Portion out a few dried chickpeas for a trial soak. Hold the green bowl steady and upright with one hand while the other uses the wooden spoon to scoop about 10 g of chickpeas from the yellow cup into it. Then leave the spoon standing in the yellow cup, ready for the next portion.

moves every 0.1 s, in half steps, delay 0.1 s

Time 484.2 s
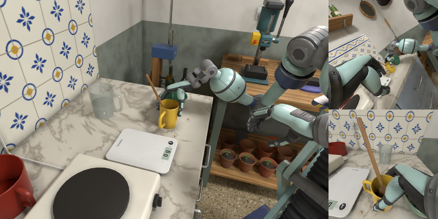C534 R512622429478586453409499541073t514502626i521590626m504590625r488588621e616626450 L568587354477591534552541425037t515479624i522428626m504427626r488427622e624563246

hold
hold
hold
R501482501
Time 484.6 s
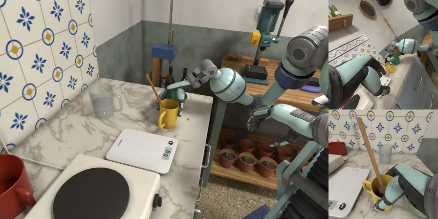C534 R512622429478586453409499541073t514502626i521590626m504590625r488588621e616626450 L568587354477591534552541425037t515479624i522428626m504427626r488427622e624563246

R503466503
R501458504
R501460501
R503474500
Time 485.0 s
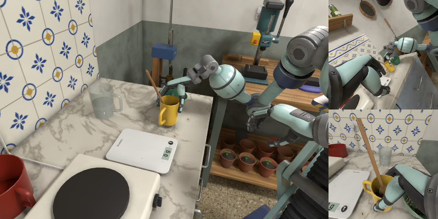C534 R512617429479586453409500541073t514502626i521590626m504590625r488588621e612625451 L568587354477591534552541425037t515479624i522428626m504427626r488427622e624563246

R503488503t501511501i500491501
hold
hold
hold
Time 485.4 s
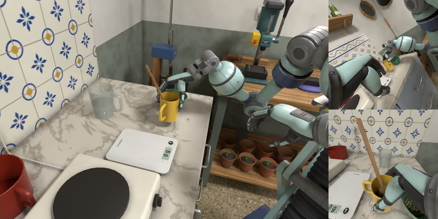C534 R512614429479586453409499541073t514502626i521590626m504589625r488588621e610625452 L568587354477591534552541425037t515479624i522428626m504427626r488427622e624563246

hold
hold
hold
hold
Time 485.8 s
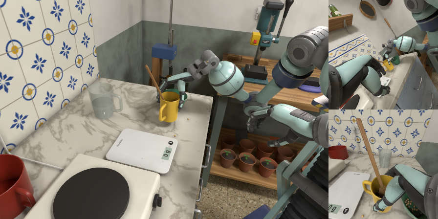C534 R512614429479586453409499541073t514502626i521590626m504589625r488588621e610625452 L568587354477591534552541425037t515479624i522428626m504427626r488427622e624563246

hold
hold
hold
hold
